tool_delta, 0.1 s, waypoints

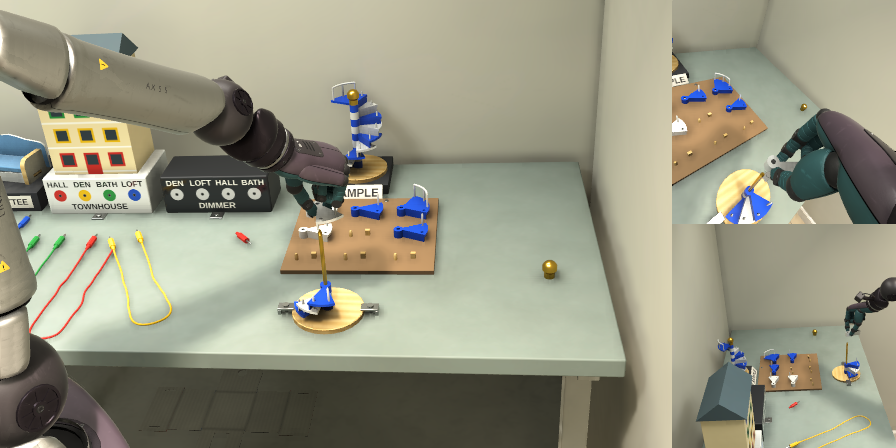R -69 564 1034, -2 97 25, 94 -7 34, 0, tips 15 37 124, 16 57 125, 6 45 63, -10 42 56, -22 42 51. Base. Camera 1549, -4 50 87, 100 8 0

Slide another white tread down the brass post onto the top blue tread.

R497497518499497504500t501509497i501491497m500500500r500500500l501499501 B500500500
